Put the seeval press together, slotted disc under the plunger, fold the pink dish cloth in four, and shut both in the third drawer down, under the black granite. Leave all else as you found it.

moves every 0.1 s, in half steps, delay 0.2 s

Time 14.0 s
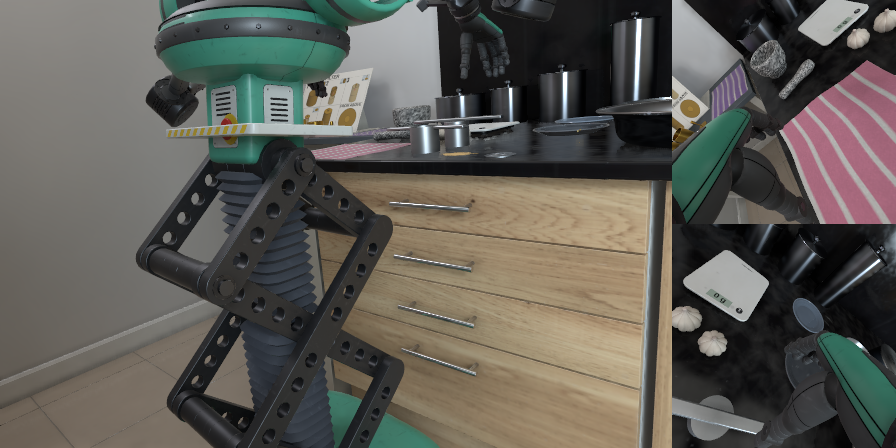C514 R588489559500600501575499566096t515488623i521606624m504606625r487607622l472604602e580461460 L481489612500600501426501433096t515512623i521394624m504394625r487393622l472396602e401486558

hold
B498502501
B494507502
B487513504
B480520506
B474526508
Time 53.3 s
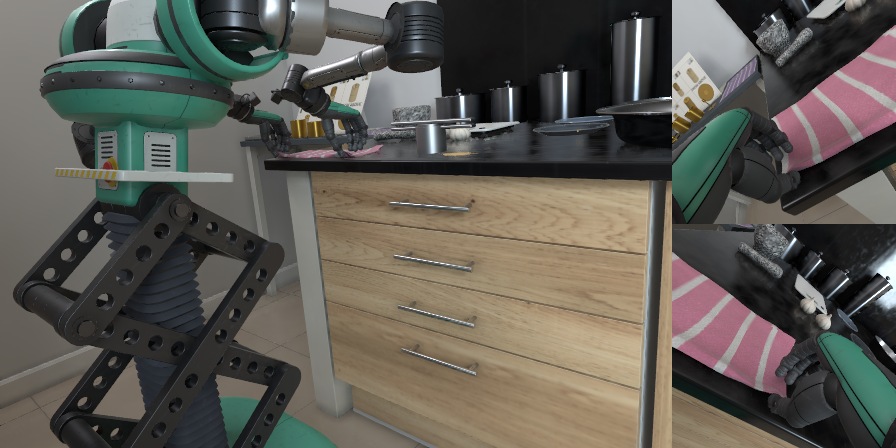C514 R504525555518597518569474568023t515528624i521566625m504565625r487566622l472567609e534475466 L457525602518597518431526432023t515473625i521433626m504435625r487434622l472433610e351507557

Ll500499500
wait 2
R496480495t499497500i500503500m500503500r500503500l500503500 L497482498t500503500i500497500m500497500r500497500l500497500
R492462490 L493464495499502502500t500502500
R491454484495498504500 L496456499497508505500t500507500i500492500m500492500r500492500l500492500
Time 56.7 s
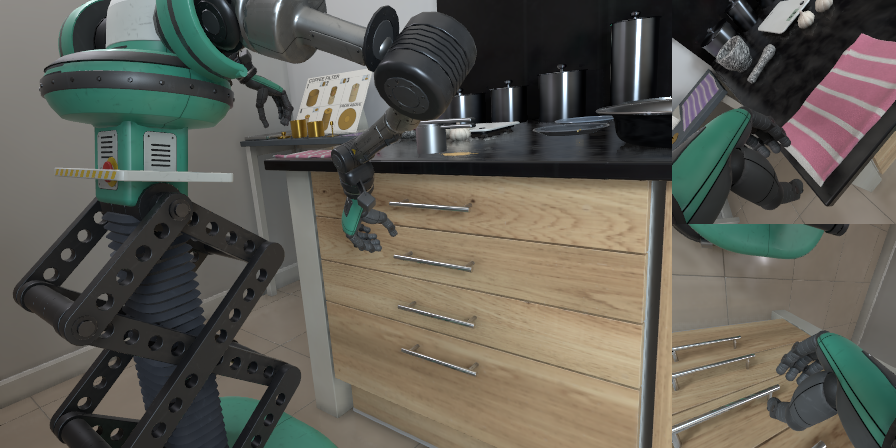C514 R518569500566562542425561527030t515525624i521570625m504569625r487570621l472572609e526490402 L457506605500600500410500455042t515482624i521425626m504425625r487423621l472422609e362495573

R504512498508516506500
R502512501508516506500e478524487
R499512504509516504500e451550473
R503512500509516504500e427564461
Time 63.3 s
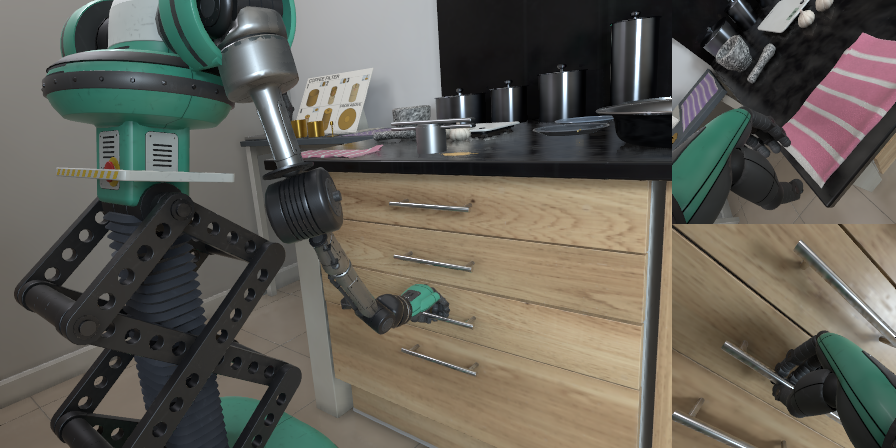C514 R540620509543579544554439557000t516542623i524553625m503550625r487555622l472558610e484532426 L457506606500600500411500455042t515482624i521425626m504425625r487423621l472422609e362495573

R433494429
R429494424
R425494419i501484492m500493496r501497499
R425492416e459476437
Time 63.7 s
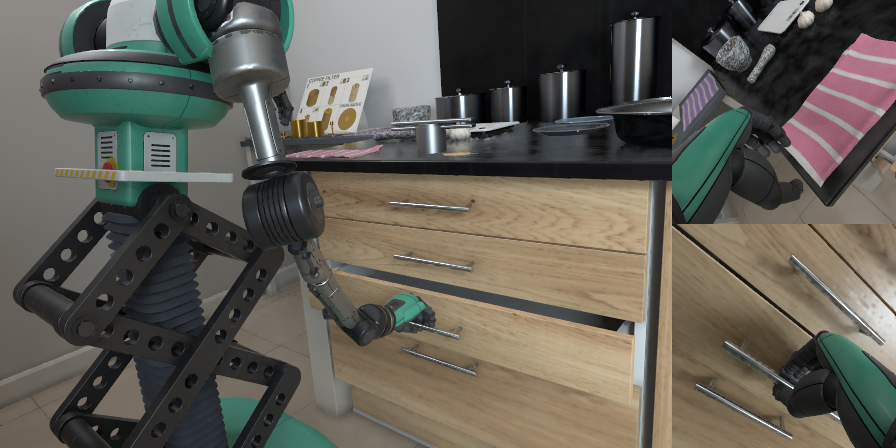C514 R529621498542579544554439558000t515542623i518553625m505549625r487554621l472558610e477531415 L457506605500600500410500455042t515482624i521425626m504425625r487423621l472422609e362495573

R425492416
R423492417t502528485i497487494l499496499
R422492419
R423492417
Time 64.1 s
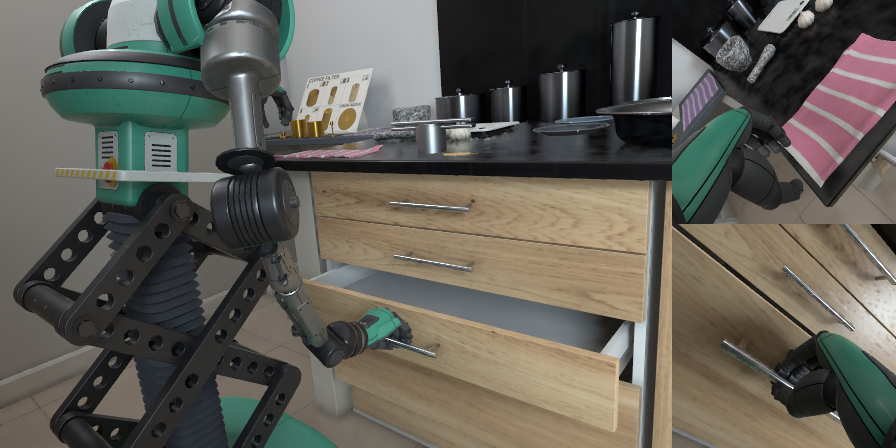C514 R514621482542579544554439558000t517542623i524552624m505548624r488553621l473558610e470527404 L457506605500600500410500455042t515482624i521425626m504425625r487423621l472422609e362495573

R425492419e467474463
R430492422
R443492436
R458492451t501522490i499489496m500496498l500497499
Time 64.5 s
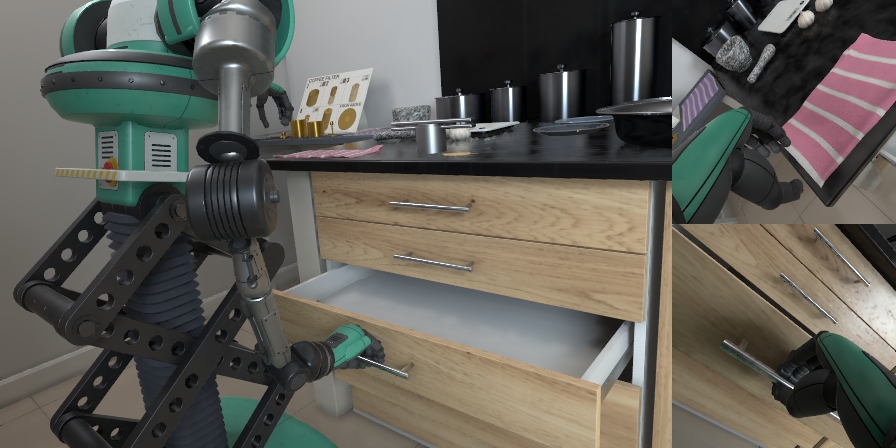C514 R499621466542579544554439558000t517542623i521552624m505548624r488554621l473558610e464522396 L457506605500600500410500455042t515482624i521425626m504425625r487423621l472422609e362495573

R479492473t500508497i500496498m500499499r500499500l500499500
Rt500499500i500501500m500501500r500501500l500501500
Rt500499500m500501500r500502500l500502500
Rt500499500i500502500m500502500r500503500
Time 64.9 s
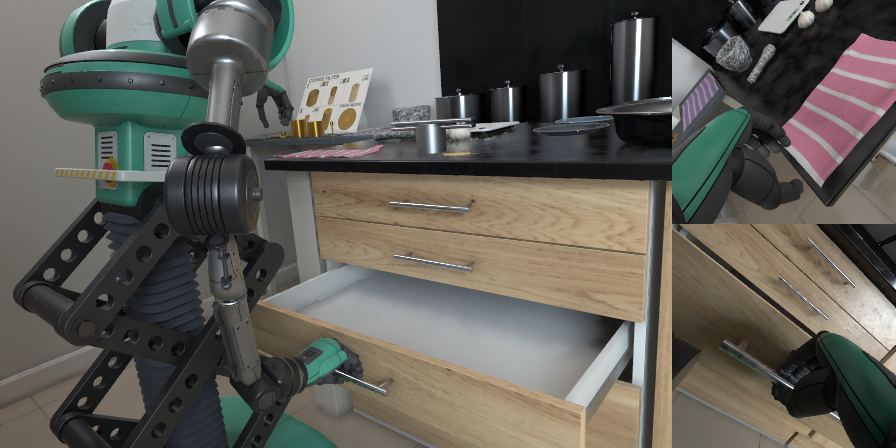C514 R490621457542579544554439558000t517541623i522553625m505548625r488553621l473558610e461520393 L457506605500600500410500455042t515482624i521425626m504425625r487423621l472422609e362495573

R501496498500502500500t499500499i500503500m500502500r500503500l499503500
Rt499496499i500506500m500508500r500506500l500506500
Rt498489500i500511501m500519502r500508500l501506499
Rt498487500m500514500r500509500l500507499
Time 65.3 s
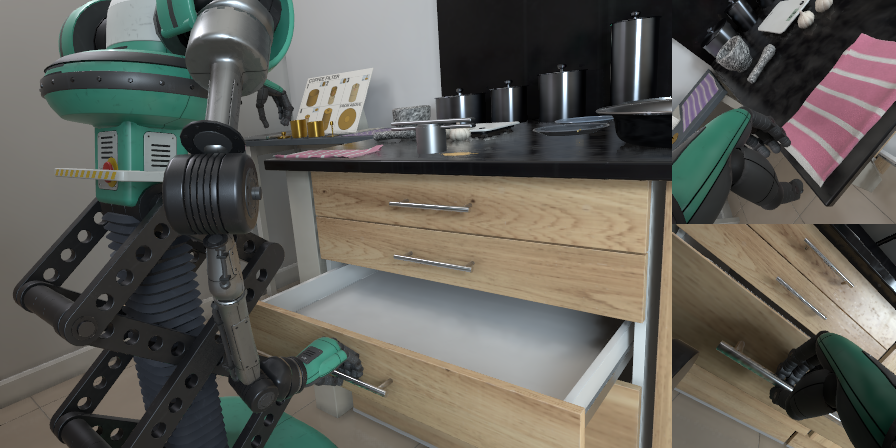C514 R490620456542579545554439557001t517537624i522555625m505551625r488556622l473560610e461519392 L457506605500600500410500455042t515482624i521425626m504425625r487423621l472422609e362495573

Rt499491501
Rt499498501i499502500m499501499
hold
Rt500502500
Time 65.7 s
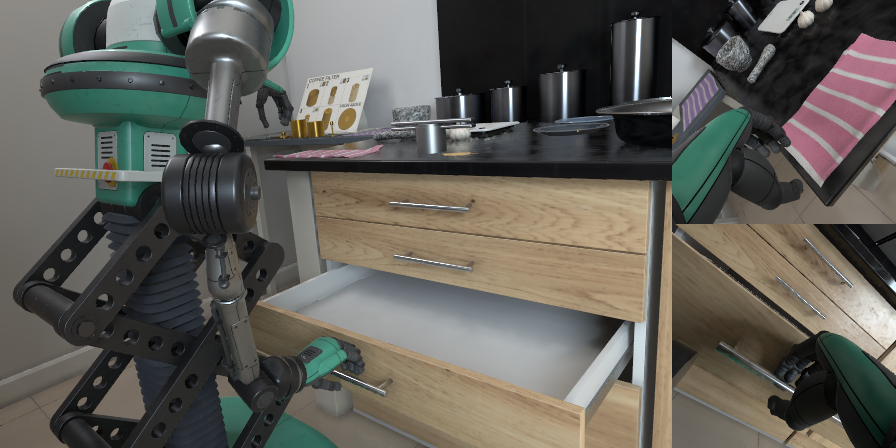C514 R490620456542579544555439557026t515526624i522565626m505567625r488566622l473568609e461519392 L457506605500600500410500455042t515482624i521425626m504425625r487423621l472422609e362495573

hold
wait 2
Re526502501
Re545504502
Re551506504
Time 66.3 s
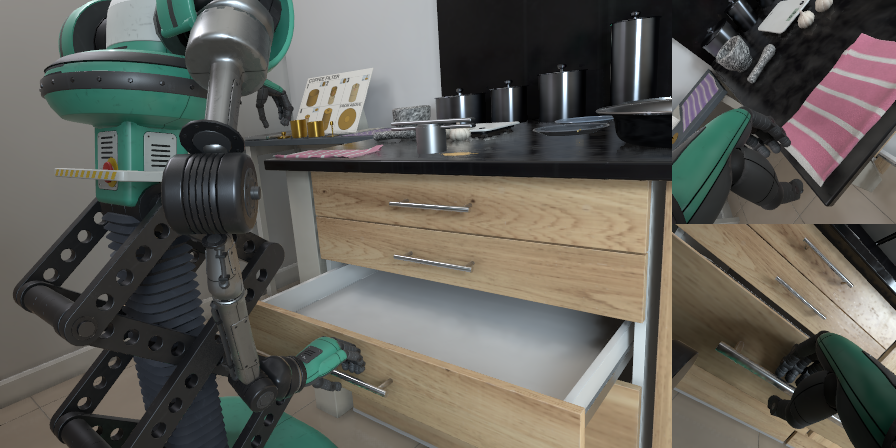C514 R490620456542579544555439557024t515527624i521566625m504567625r488567622l473569609e461519392 L457506605500600500410500455042t515482624i521425626m504425625r487423621l472422609e362495573

Re547506506
R500500500e546506508
Re544506511
Re543506515
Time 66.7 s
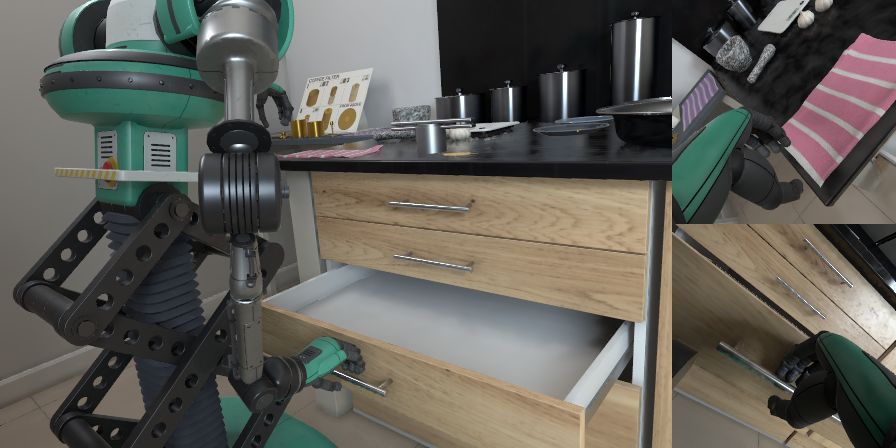C514 R490620456543579544555438557024t515527624i521566625m504567625r488567622l473569609e470520393 L457506605500600500410500455042t515482624i521425626m504425625r487423621l472422609e362495573

Re542506517
R500498500t500499500i500502500m500501500r499502500l500502500e541506519
R491482491t500493500i500508500m500507500r499507500l500507500e533494501 L504500498500504500500
R479460481499498502500t500491500i500510500m500509500r500509500l500509500 L511500498500510500500
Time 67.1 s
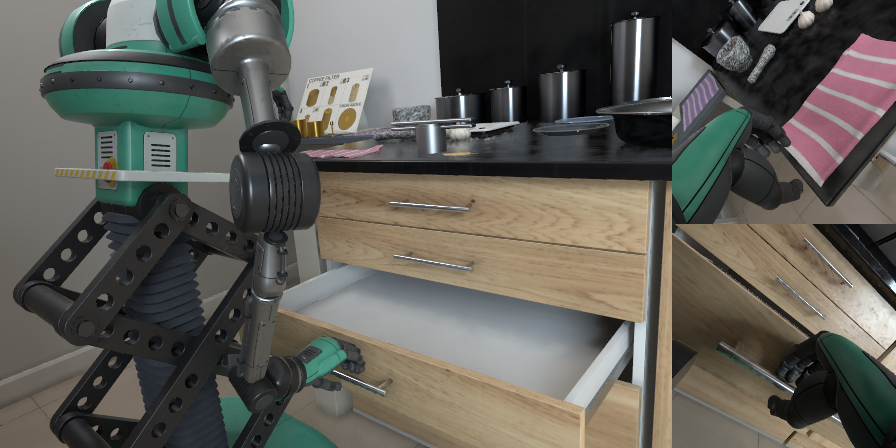C514 R490620456543579544555438557024t515527624i521566625m504567625r488567622l473569609e479521396 L457506605500600500410500455042t515482624i521425626m504425625r487423621l472422609e362495573

R478446482490496508500 L515502496500516500500
R488440499481492513500r500504500 L518502495500518500500
R499440516475488519500 L521502498500520500500
R501444523472486522500 L525502496500522500500
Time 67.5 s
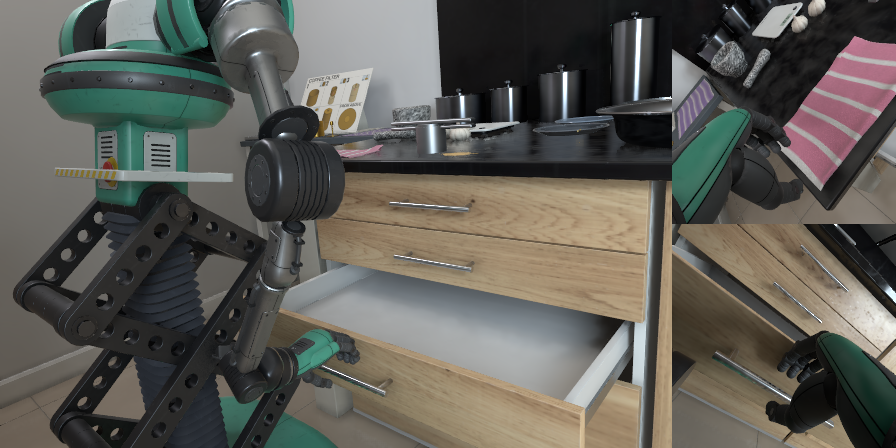C514 R487613453541581542555441559041t515519624i521575625m504575625r488575622l473577609e486517392 L459506604500600500408500461042t515482624i521425626m504425625r487423621l472422609e364495574

R502446526474486523500 L524502497501524498500
R502448528474486523500 L523502494500524500500
R502446528472486522500 L523502494500524500500
R504444532473486521500 L523502494500524500500
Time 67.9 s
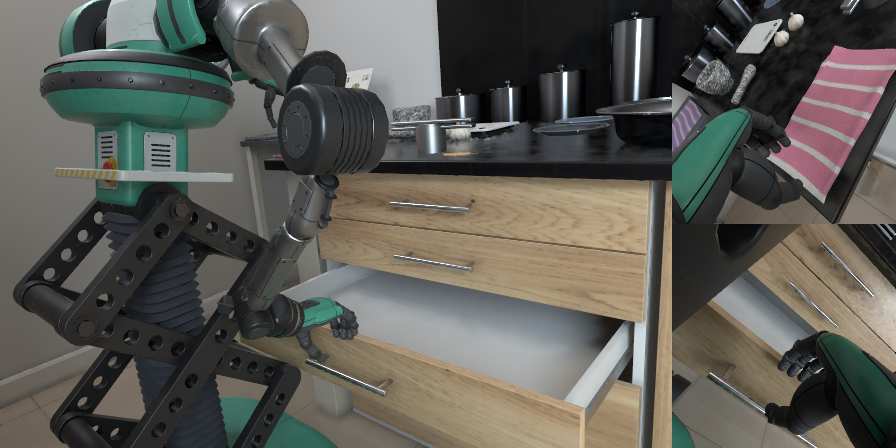C514 R486602457524593528557463573043t515518624i521576625m504576625r487576622l473578609e499503385 L463507604500600500403500476042t515482624i521425626m504425625r487423621l472422609e368496575

R510438546477484518500 L522504496501524498500
R516428565482482515500 L523504494500524497500
R519424577487482508500 L525502496498522499500
R522426581492482504500 L525502496500522500500
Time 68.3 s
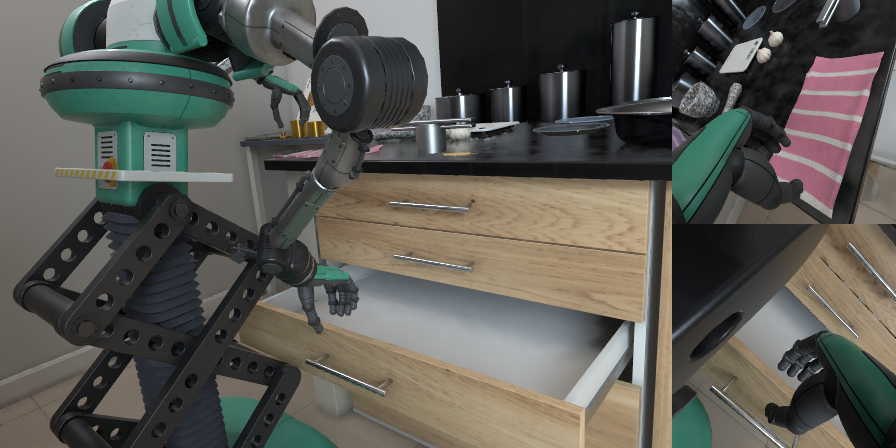C514 R487591463508599511553486584043t515518624i521576625m504576625r487576622l473578609e509492385 L468507603500600500400500493042t515482624i521425626m504425625r487423621l472422609e374497576

R523428582495482504500 L525502496500524500500
R526428582496482502500 L523502494500524500500
R526428582496484502500 L523502494500524500500
R525428583496484502500 L525502496501522498500
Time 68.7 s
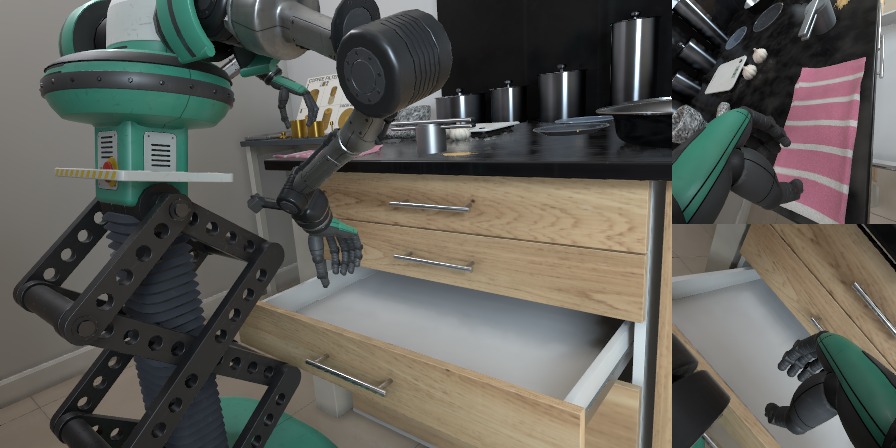C514 R491576479503600504542495591043t515518624i521576625m504576625r487576622l473578609e516489389 L473508602500600500401500510042t515482624i521425626m504425625r487423621l472422609e381497577

R518426583496482502500 L525504496501524498500
R512426584497478500500e526526554 L525502496500524500500
R502428584499474502500 L523502494500524500500
R494428586499470502500 L523502494500524500500
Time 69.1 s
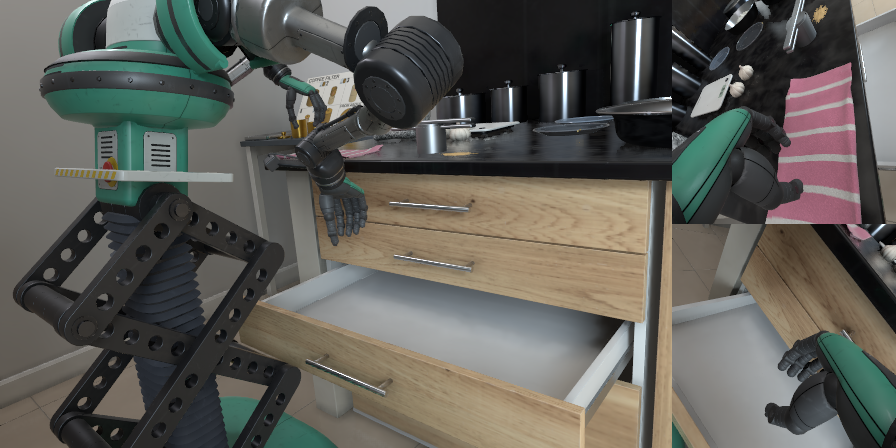C514 R496561496501600501531498595043t515518624i521576625m504576625r487576622l473578609e521492396 L479509601500600500404500527042t515482624i521425626m504425625r487423621l472422609e388497578

R480432581499466502500 L522504496500522500500
R471436577500462500500 L525502496498522499500
R465440571500462500500 L525502496500524497500
R464440570500462500500 L525502496501524498500
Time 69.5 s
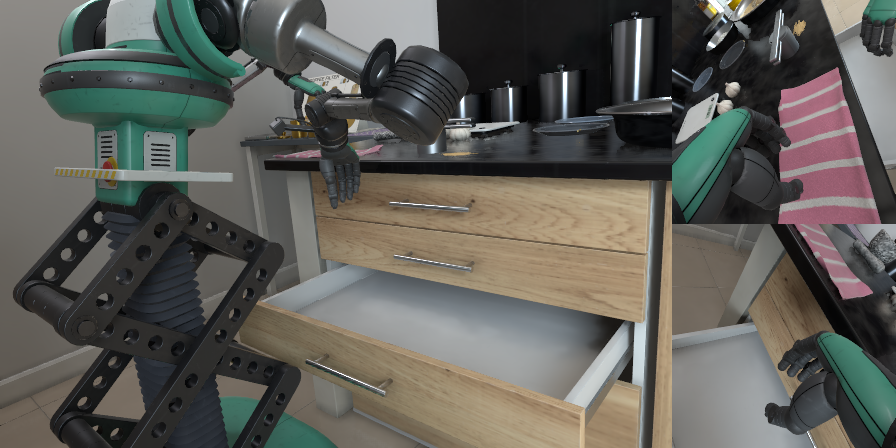C514 R494546514500600500510500599043t515518624i521576625m504576625r487576622l473578609e526499411 L484510600500600500410499543042t515482624i521425626m504425625r487423621l472422609e395495579

R462442569500462500500 L523504494500524500500
R461442570500460500500 L526504494500522500500
R461442570502460501500 L529512493500522500500
R464442570502462501500 L533522491500518500500
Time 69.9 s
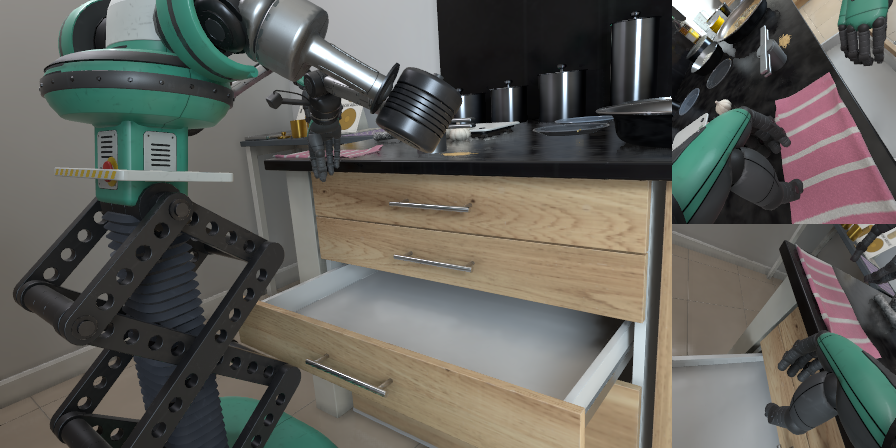C514 R487534529500600499482501598043t515518624i521576625m504576625r487576622l473578609e528503431 L489510599500600500418500558042t515482624i521425626m504425625r487423621l472422609e403493578

R464444570502464501500 L531528490500514500500
R466446574501462498500 L528528491501512498500
R475460585501464498500 L523526492
R490476598502468501500 L517526493
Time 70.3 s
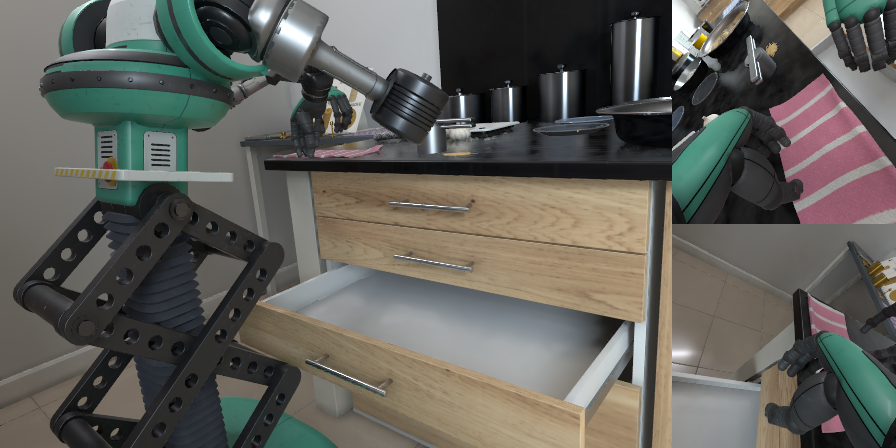C514 R479522543500600499456500590043t515518624i521576625m504576625r487576622l473578609e528502453 L495514597500600500427500568042t515482624i521425626m504425625r487423621l472422609e411491577

R506496604502474501500 L511518495500500500500
R518512600502480501500e472466575
R519518584503486500500e476468559
R517514563503490500500e478478546
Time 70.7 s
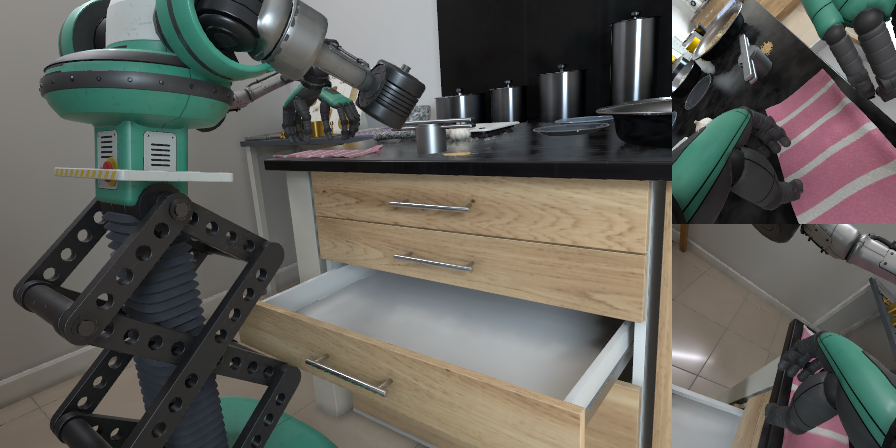C514 R477517563500600499436501577043t515518624i521576625m504576625r487576622l473578609e522496473 L499520596500600500429500571042t515482624i521425626m504425625r487423621l472422609e414492575

R511508537
hold
R503500502
hold
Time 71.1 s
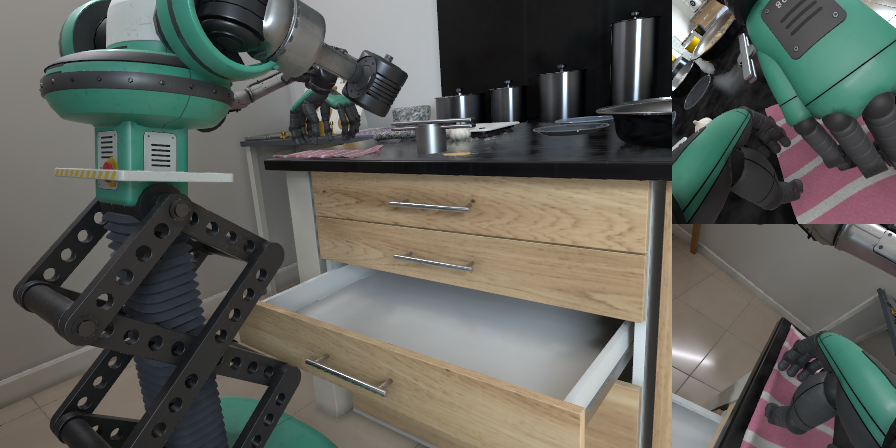C514 R480519576500600499429500571043t515518624i521576625m504576625r487576622l473578609e518491483 L499520596500600500429500571042t515482624i521425626m504425625r487423621l472422609e414492575

R501502498500500500500
R502512501 L499512502
R504526505500502500500 L497526505500502500500
R504534505 L495534504
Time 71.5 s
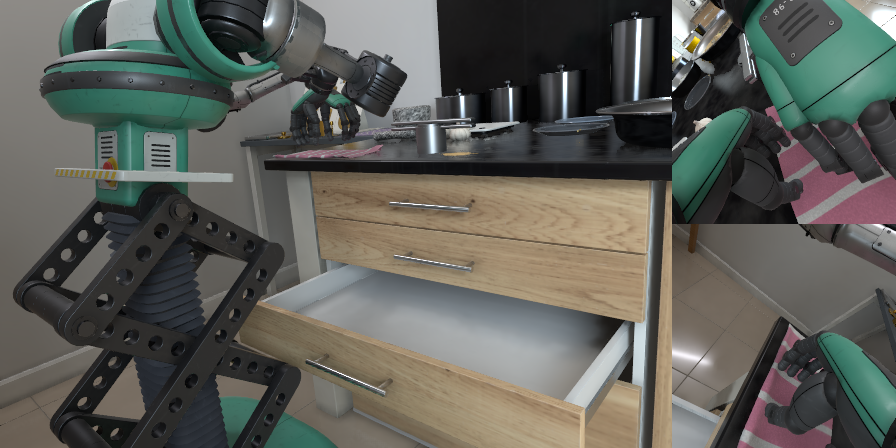C514 R480519577500600500429500571043t515518624i521576625m504576625r487576622l473578609e518491483 L499520596500600500429500571042t515482624i521425626m504425625r487423621l472422609e414492575

R500532503 L498530503
R500524500 L499524502
R500518500 L498518499
R500510500 L498512499
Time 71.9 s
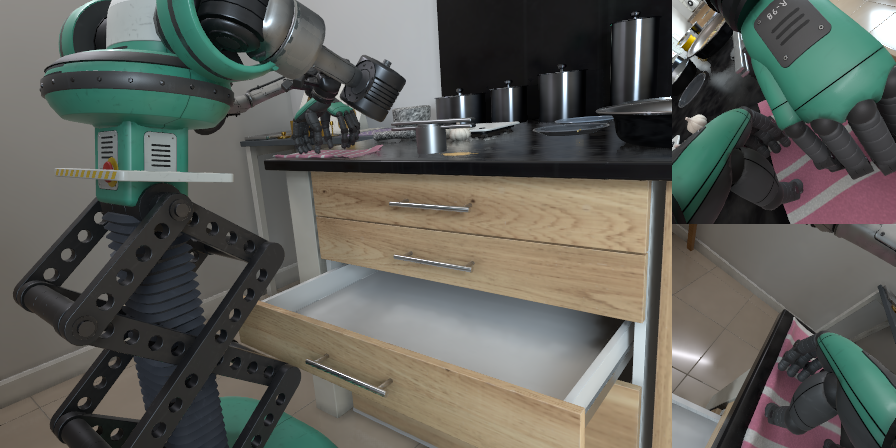C514 R481526578500600500430500571043t515518624i521576625m504576625r487576622l473578609e517493483 L498526596500600500430500571042t515482624i521425626m504425625r487423621l472422609e414494575

hold
L500506500i500499500
Lt501500500
Lm501499500
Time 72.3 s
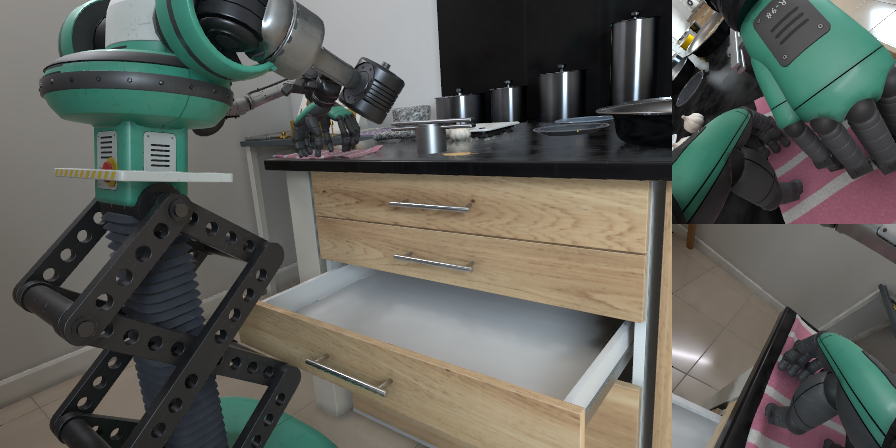C514 R481527578500600500430500572043t515518624i521576625m504576625r487576622l473578609e516494482 L498527596500600500430500571042t514482624i521425626m504425625r487423621l472422609e414494574

R500506500i501500500
Rt500502500i501499500m500499500r500499500l499498500 Lt501499500i500501499m501500500r500501500l500502500
Rt500506500i500495500m500495500r500495500l499494500 Lt501495500i500505500m500504500r500505500l500506500
Rt500505500
Ri500495500m500495500r500495500l500494500 Lm499504500r500505500l500506500
Rt500504500i500495500m500495500r500495500l500494500 Lt500495500i500505500m500504500r500505500l500506500
Ri500495500m500495500r500495500l500494500 Li500506500m500504500l500505500
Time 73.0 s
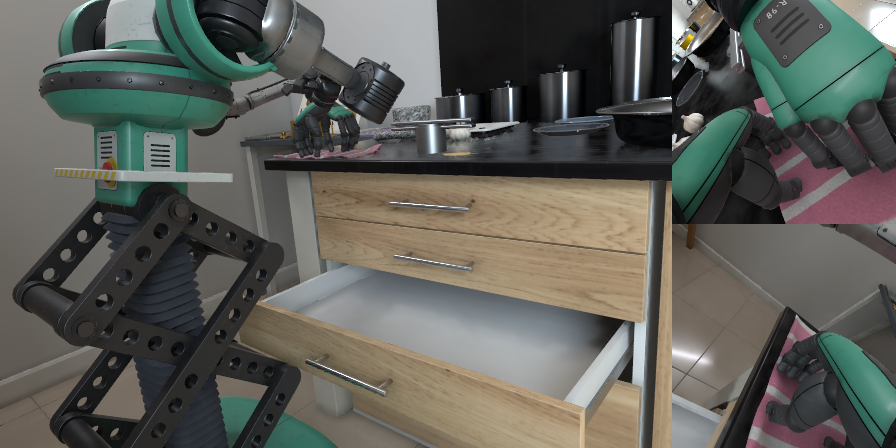C514 R480527578500600500430500572037t515521624i521572625m504572625r487573622l472573609e516494482 L498527596500600500430500571038t515480624i521428625m504427625r487427621l472426609e414494574

Rt500504500i500495500m500495500r500495500l500495500 Lt500496500m500504500r500505500l500505500
Rt501504500i500495500m500495500r500495500l500495500 Lt500495500i500506500m500504500r500505500l500505500
Rt501505500i500495500m500495500r500495500l500495500 Li500506500m500504500l500505500
Ri500495500m500495500r500495500l500495500 Lt500495500i500506500m500504500r500505500l500505500
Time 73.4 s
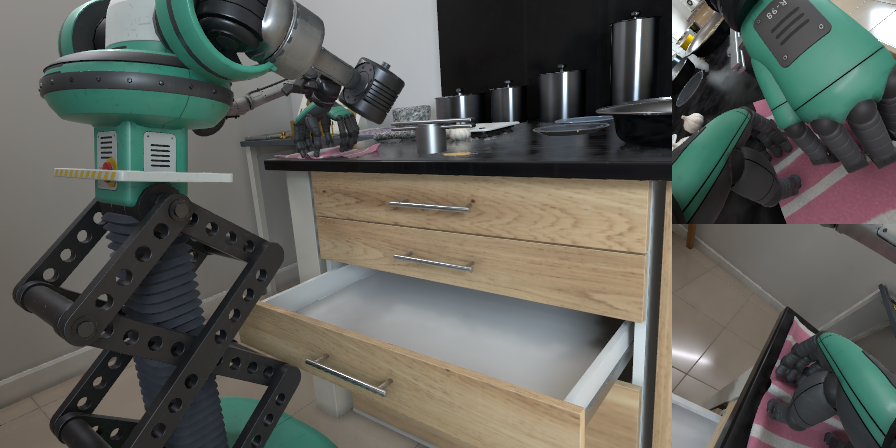C514 R480527578500600500430500572028t514524624i521566625m504566625r487566622l472566609e516494482 L498527596500600500430500571028t515476624i521434626m504432625r487433621l472433609e414494574

Rt500505500i500495500m500495500r500495500l500495500 Lt501495500i500506500m500504501r500505500l500505500
Rt500505500i500495500m500495500r500495500l500496500 Lt501495500i500506500m500504501l500505500
Rt500505500i500495500m500495500r500495500l500495500 Lt500495500i500506500m500505500r500505500l500505500
Rt500505500i500495500m500495500r500495500l500495500 Lt500495500i500507500m500506500r500505500l500505500
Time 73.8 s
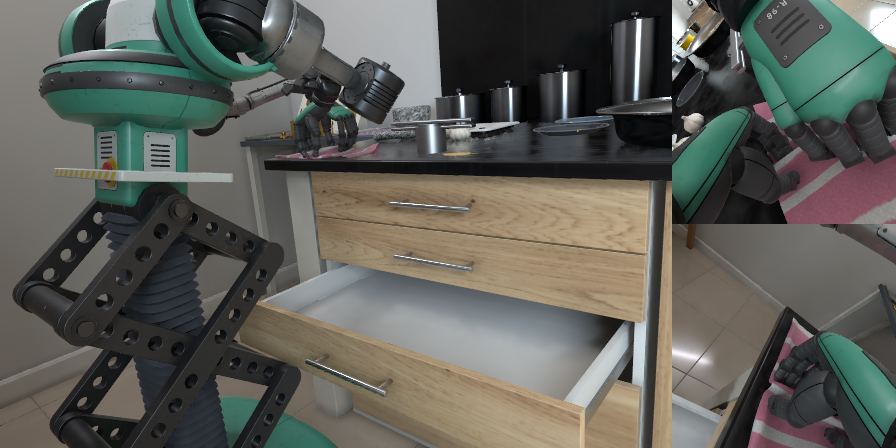C514 R480527578500600500430500571017t515528624i521560625m504560625r487560622l472560609e516494482 L498527596500600500430500571017t515471625i521440626m504437625r487439621l472440609e414494574

Rt500505500i500495500m500495500r500494500l500495500 Lt500495500i500507500m500506500r500505500l500505500
Rt500505500i500495500m500495500r500494500l500495500 Lt500495500i500507499m500505500r501505500l501505500
Rt500505500i500495500m500495500r500494500l500495500 Lt500494500i500507498m500505500r501505500l501505500
Rt500506500i500495499m500495500r500494500l500496500 Lt500494500m500505500r500505500l500505500
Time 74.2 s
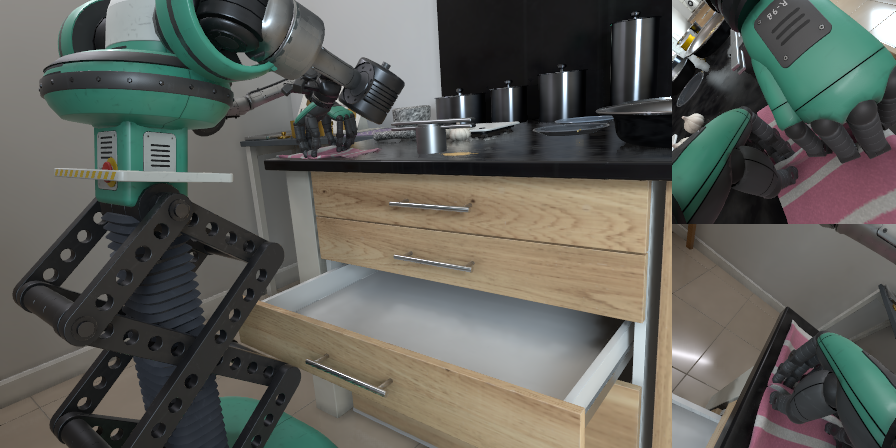C514 R480527578500600500430500571006t515533624i521554626m504554625r487554622l472554609e516494482 L498527596500600500430500571005t515466625i521447626m504444626r487445621l472446609e414494574

Rt500506500i500494499m500495500 Lm500505500r500505500l500503500
Rt501504499i500497499m500499499 Lt500498499i499502499m500506499r500505500
Rt501511497i499494498m500497498 Lt501492498i499504499m500502499
Rt502517495i499490497m501495498 Lt501486496i499507498m500503498
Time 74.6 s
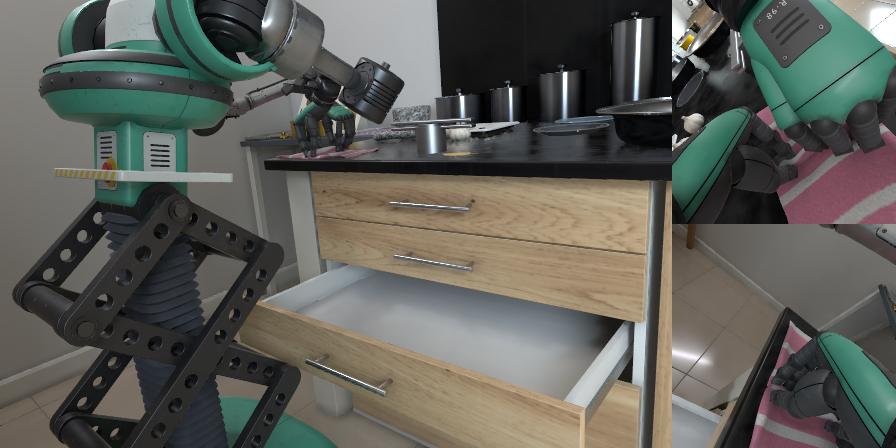C514 R480527578500600501430500571001t514535626i521551626m504550626r487548622l472550609e516494483 L498527596500600500430500571001t515465626i522449626m504449626r487451622l472451609e414494574

Rt502519494i499489496m501494498 Lt502480494i499510497m500503498
R500500500 L500498503t502480493i499511496
R501488498 L502486501
R501470498m500494497 L502470501m501504498
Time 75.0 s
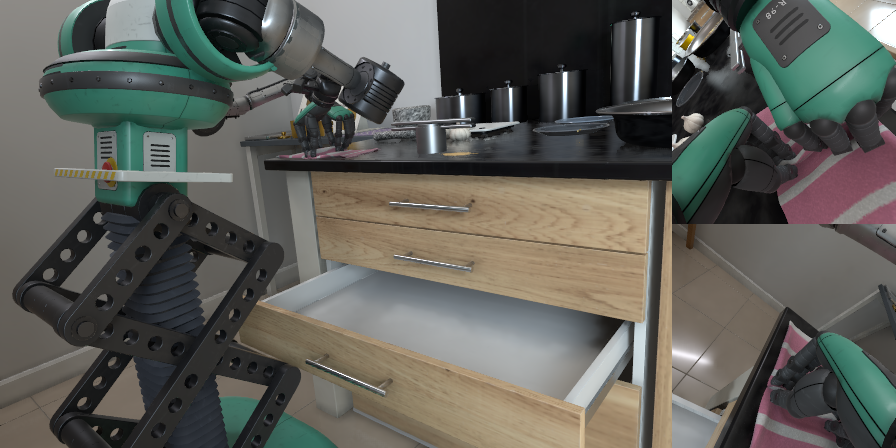C514 R480527578500600500430500571000t515535625i522550626m504550626r487548622l472549609e516494483 L498527596500600500430500571000t515463625i521448626m504449625r488453622l472451609e414494574

R498454499 L500454500
R498438499 L498438499
R498424499 L498422499
R498414499t502520493 L499414502
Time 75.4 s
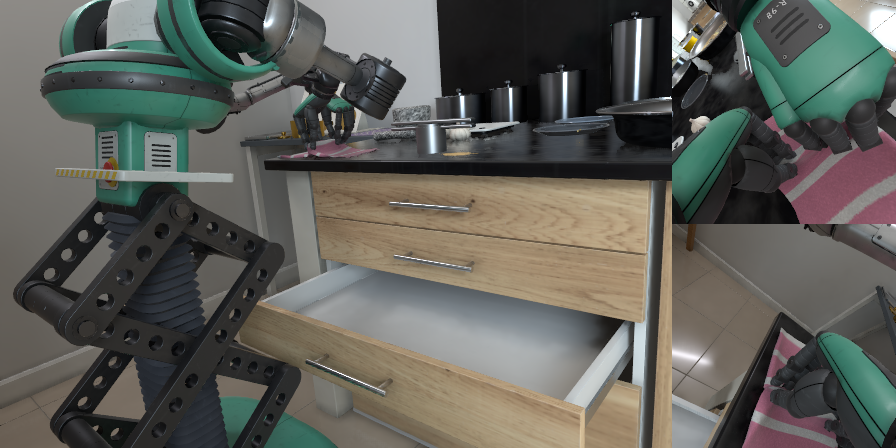C514 R481521578500600500430500572000t515535625i522550626m503550626r487548622l472549609e517492483 L498521596500600500430500571000t515462625i522448626m504450625r488453622l472451609e414493575

R498410499 L500410500
R498412499 L500412500
R500414500 L500414500
R500426500e501454516 L500426500500502500500
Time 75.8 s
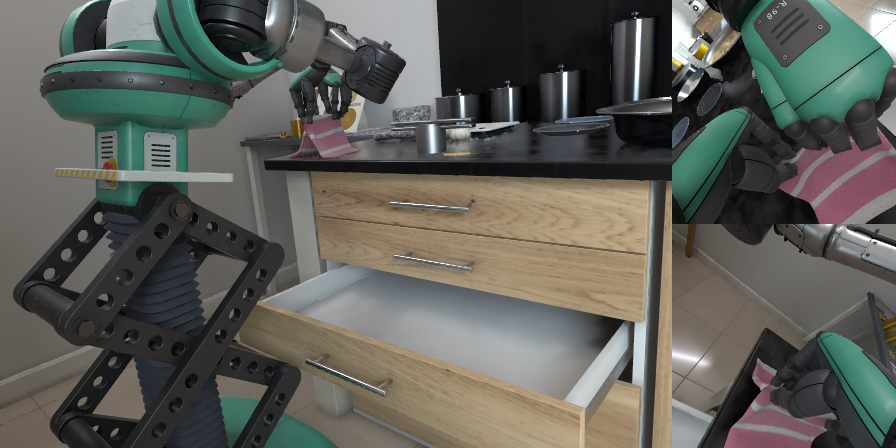C514 R481505578500600500430500571000t515535625i522550626m503549626r487548622l472549609e518485486 L498505596500600500430500571000t515462625i522448626m504450625r488453622l472451609e416486577

R498442499 L500442500
R501466498 L500466500
hold
hold
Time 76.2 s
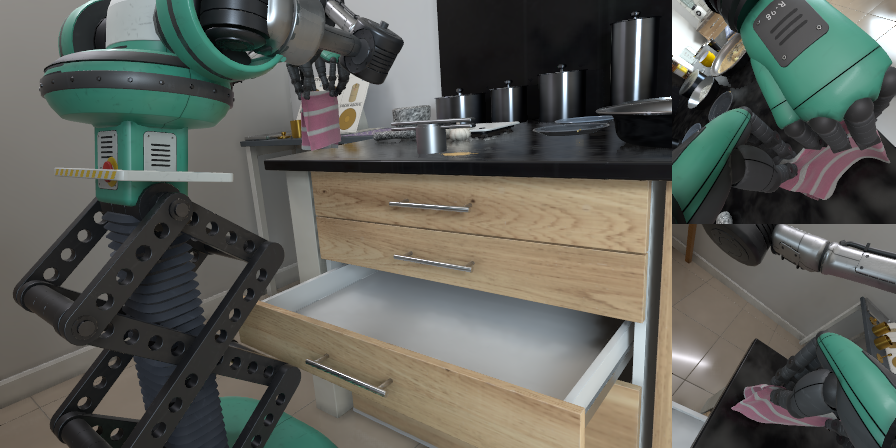C514 R481489578500600500430500571000t515535625i522550626m503549626r487548622l472549609e518476489 L498489596500600500430500572000t515462625i522448626m504450625r488453622l472451609e420478578

hold
R498500499
hold
hold
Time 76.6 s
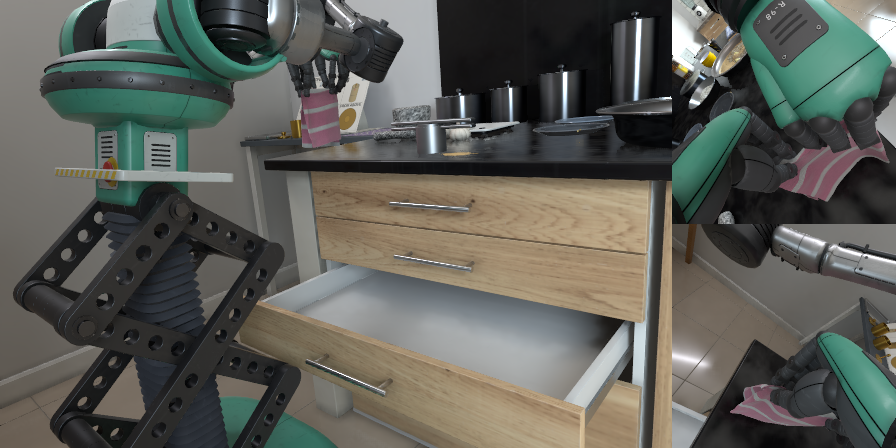C514 R481488578500600500430500571000t515535625i522550626m503549626r487548622l472549609e518475490 L498488596500600500430500572000t515462625i522448626m504450625r488453622l472451609e420477578

hold
hold
hold
hold
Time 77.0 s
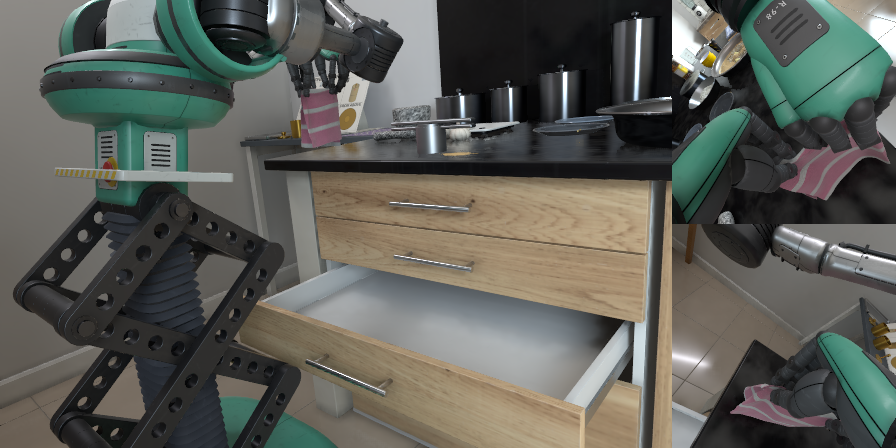C514 R481488578500600500430500571000t515535625i522550626m503549626r487548622l472549609e518475489 L498488596500600500430500572000t515462625i522448626m504450625r488453622l472451609e420477578

hold
hold
hold
hold
hold
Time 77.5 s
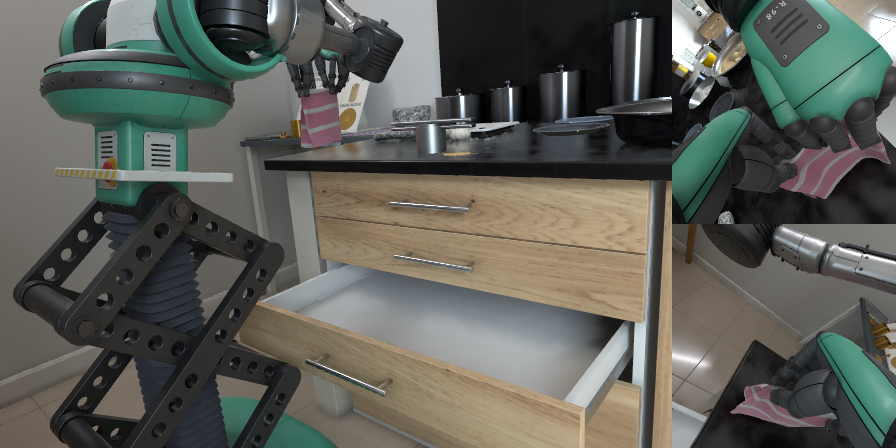C514 R481488578500600500430500571000t515535625i522550626m503549626r487548622l472549609e518475489 L498488596500600500430500572000t515462625i522448626m504450625r488453622l472451609e420477578

hold
R496500495 L498500496
R482502473 L484500474e474520506
R467502446500498500500 L465502449500498500500e446532514
R452504422 L449504423e425542516
